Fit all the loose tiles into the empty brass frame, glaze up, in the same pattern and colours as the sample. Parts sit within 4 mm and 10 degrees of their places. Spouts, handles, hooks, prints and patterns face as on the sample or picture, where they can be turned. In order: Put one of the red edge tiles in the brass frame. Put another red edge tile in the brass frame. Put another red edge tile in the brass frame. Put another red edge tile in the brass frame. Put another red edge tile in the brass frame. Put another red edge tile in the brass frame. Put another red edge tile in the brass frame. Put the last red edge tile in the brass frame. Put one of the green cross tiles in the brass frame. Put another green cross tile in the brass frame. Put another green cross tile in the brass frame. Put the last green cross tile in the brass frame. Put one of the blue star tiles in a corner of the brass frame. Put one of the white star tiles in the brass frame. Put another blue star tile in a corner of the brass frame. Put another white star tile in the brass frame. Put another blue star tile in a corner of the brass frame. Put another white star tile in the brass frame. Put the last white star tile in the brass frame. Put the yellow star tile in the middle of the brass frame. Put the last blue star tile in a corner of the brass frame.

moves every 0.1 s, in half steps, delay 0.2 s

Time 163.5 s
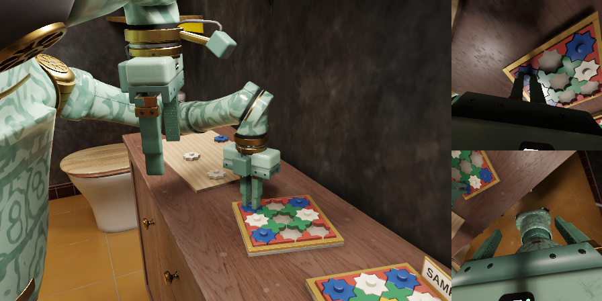C521 R480548364500600499496499400110e473496293 L513600421501600499581499442013e466566473

L498498501500500500512
hold
hold
hold
L500496500
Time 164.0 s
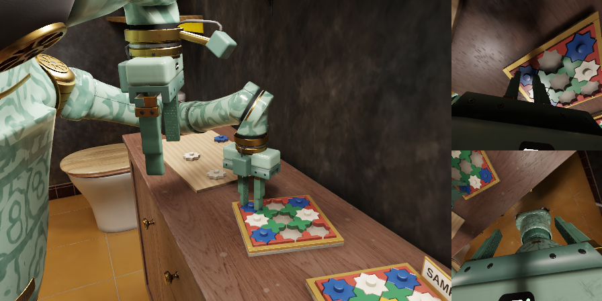C521 R480548364500600499496499400110e473496293 L513600421501600499581499442025e466566473

L500488500
L498476504
L495464507
L487464521
L477474544
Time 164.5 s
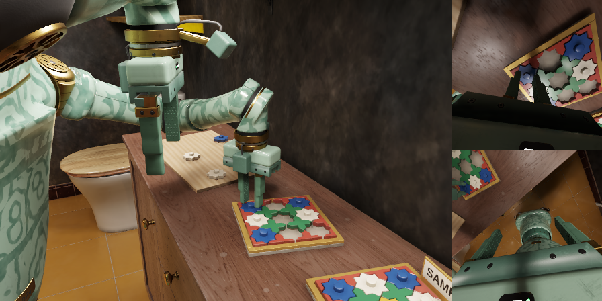C521 R480548364500600499496499400110e473496293 L513596422501600499581499442025e467562475

L464486570e450492553
L455494589
L449498599
L448500602
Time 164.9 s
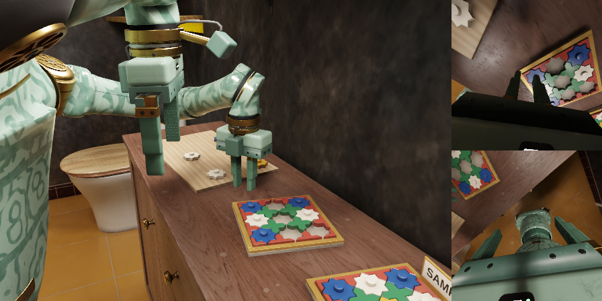C521 R480548364500600499496499400110e473496293 L508592430501600499581499442025e461559482

L448500602
L447500603
L447500603
L447500603
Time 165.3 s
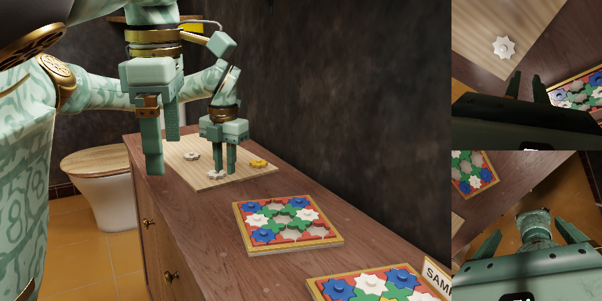C521 R480548364500600499496499400110e473496293 L496592454501600499581498442025e436552499

L447500600
L448502602
L451504598
L453508594
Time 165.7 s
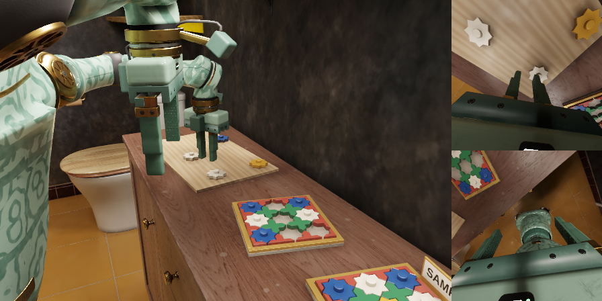C521 R480548364500600499496499400110e473496293 L485593476501600499581499442025e417524505

L462510578
L470510557
L481508534
L490506515
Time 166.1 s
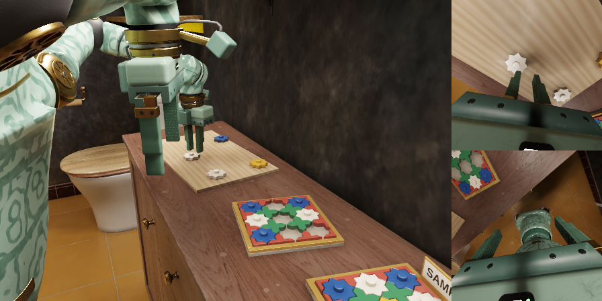C521 R480548364500600499496499400110e473496293 L477595492501600499581499441025e410512502

L497504506
hold
hold
hold
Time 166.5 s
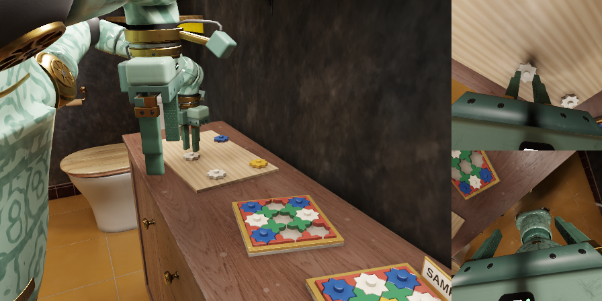C521 R480548364500600499496499400110e473496293 L475596497501600499581499441025e408511502

L499506498
L499512498
L499514498
L499512498
hold
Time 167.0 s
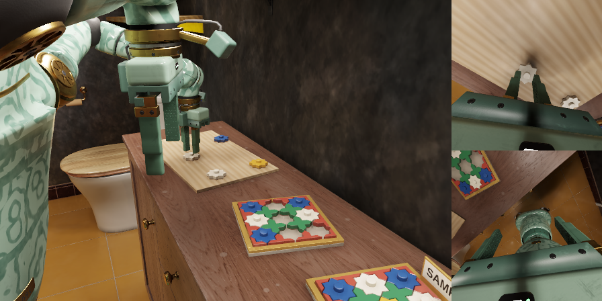C521 R480548364500600499496499400110e473496293 L475598497501600499581499441025e409512502

hold
hold
L500498500500500500475
hold
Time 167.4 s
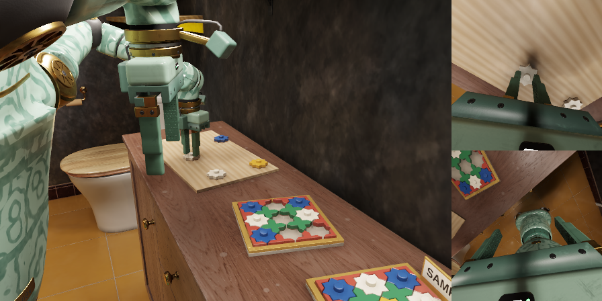C521 R480548364500600499496499400110e473496293 L475600497501600499581499441025e409513503

hold
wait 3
L497492499
L499482498
L501468495
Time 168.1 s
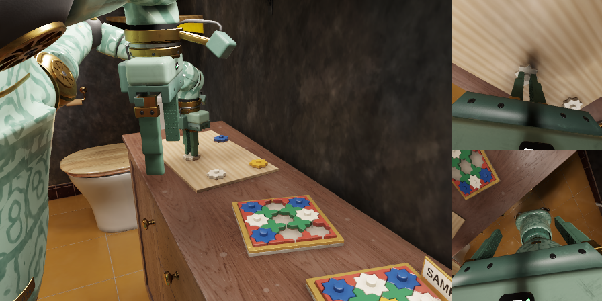C521 R480548364500600499496499400110e473496293 L475599497501600499581499442012e409512502

L506460490
L517464469
L529478446
L541492423
